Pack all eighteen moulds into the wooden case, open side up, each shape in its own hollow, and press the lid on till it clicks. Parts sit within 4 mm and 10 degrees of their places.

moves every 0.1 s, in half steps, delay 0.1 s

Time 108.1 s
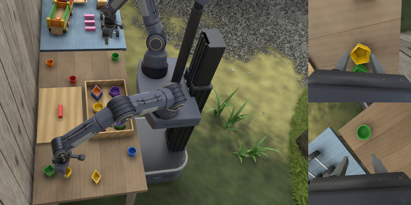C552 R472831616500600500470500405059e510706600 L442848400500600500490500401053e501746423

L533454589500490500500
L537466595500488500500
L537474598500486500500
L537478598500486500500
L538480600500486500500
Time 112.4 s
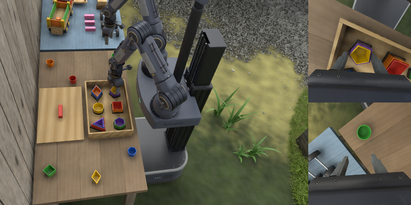C552 R472831617500600500470500405059e510706600 L489850532500600500549500413061e514721510

L502500496
hold
hold
L507480486500502500500
L512460470500506500500
L520460439500512500500
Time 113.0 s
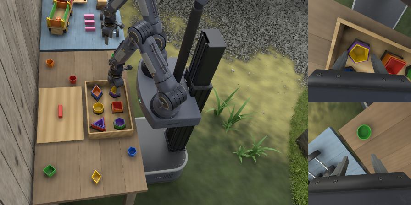C552 R472832617500600500470500405059e510706600 L490848530500600500548500412061e515719509

L530470410500516500500
L534480397500518500500
L536486393500518500500
L537490391500518500500
L536494393498518499500
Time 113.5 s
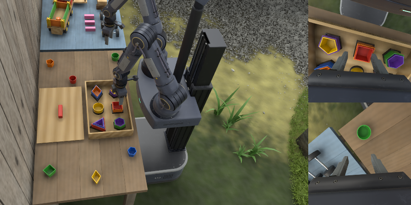C552 R472831617500600500470500405059e510706600 L498842505500600501533501406061e518709491

L537496391497518501500
L536496393499518502500
L536498393500520500500
L536500393498518499500
L535502390498518499500
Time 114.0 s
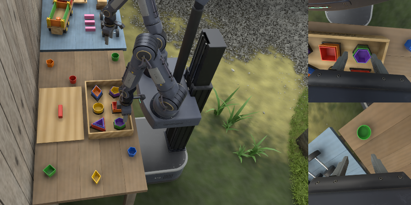C552 R472831617500600500470500405059e510706600 L508841474500600500515500401061e520705467

L535504390498518499500
L537506391498518499500
L536508393499518502500
L533510394499518502500
L530514401498518499500
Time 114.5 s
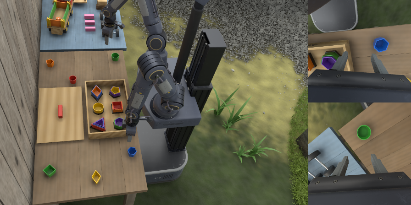C552 R472831617500600500470500405059e510706600 L517843445499600501498501400061e529707442

L523516424498514499500
L517516451498508499500
L509510476
hold
hold
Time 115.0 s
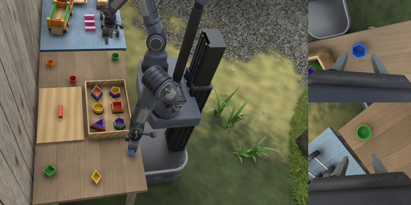C552 R472831616500600500470500405059e510706600 L520846433500600500490500400061e532710432

hold
hold
hold
L501500503
hold
hold
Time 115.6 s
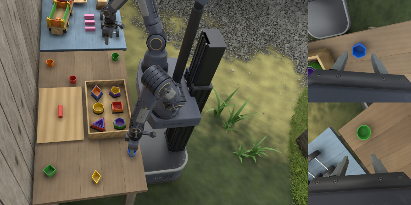C552 R472831616500600500470500405059e510706600 L520846433500600500491500400061e531710433

L500498500
hold
L501502498
L502516501
L502528501
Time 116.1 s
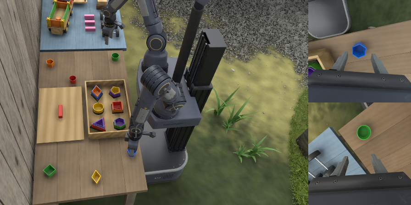C552 R472831617500600500470500405059e510706600 L520847433500600500491500400061e531710433

L502530501
L502526501
L502516501
L502508501
hold
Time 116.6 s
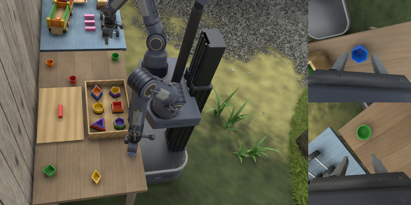C552 R472831616500600500470500405059e510706600 L520853433500600500491500400061e519716434

hold
hold
L503500499500502500478
hold
hold
hold
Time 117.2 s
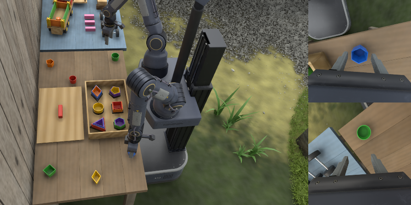C552 R472831617500600500470500405059e510706600 L520854433500600500490500401056e518717434

hold
hold
L498484504
L497456512
L488438530499504502500
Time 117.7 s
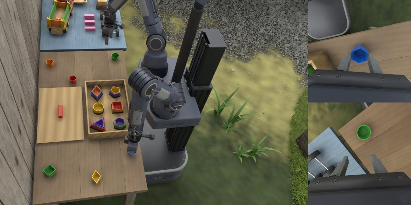C552 R472831616500600500470500405059e510706600 L520850434500600500490500401042e524713435

L478434556500510500500e579450525
L466442575500512500500e555462529
L461452586502514501500e527474535
L460468592502514501500e497486539
L458478597502514501500e478494541
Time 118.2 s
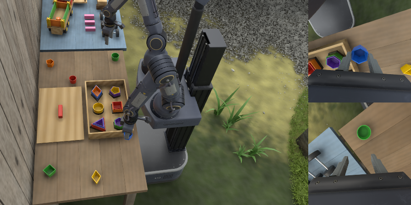C552 R472831617500600500470500405059e510706600 L512836452500600500480499402042e536704442

L458490597500514500500
L460508589500514500500
L469522569502512501500
L482532542502508501500
L493528519
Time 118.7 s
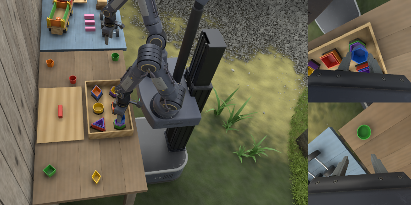C552 R472831617500600500470500405059e510706600 L502837474500600499469499405042e524705455

hold
hold
hold
hold
hold
L501520498
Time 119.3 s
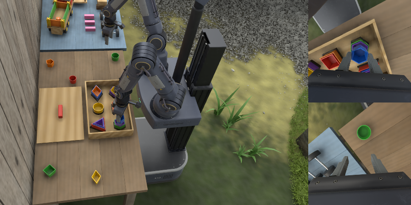C552 R472831617500600500470500405059e510706600 L501840476499600500468499405042e519707459

L501538498
L501540498
L502530501
L502520501
L503510499500500500510
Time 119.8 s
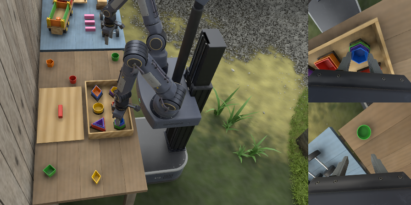C552 R472831617500600500470500405059e510706600 L501848476500600500468499405042e509713468

L501504498500500500509
hold
L503500499
hold
hold
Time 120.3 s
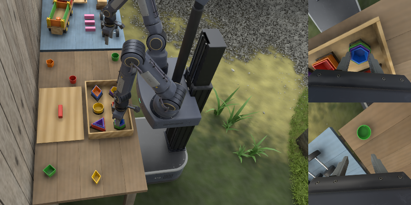C552 R472831617500600500470500405059e510706600 L501850476500600499468499405052e508713469

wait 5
L504498497
hold
L501500498
hold
L501496498502500501504
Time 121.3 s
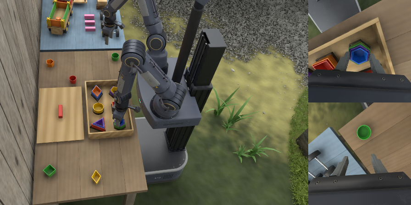C552 R472831617500600500470500405059e510706600 L501850475500600499468499405051e508713469

L501480489503502499500
L496464476501504498500
L487462445500510500500
L480470417499514502500
L474480401500516500500
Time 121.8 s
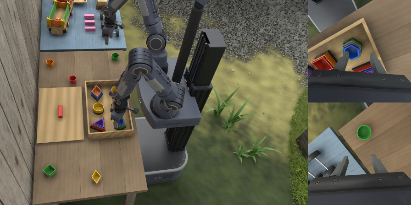C552 R472831617500600500470500405059e510706600 L499843467500600500463500407055e516710455

L473486398500516500500
L474492397500518500500
L475496399500518500500
L475498399500518500500
L475500399499518502500
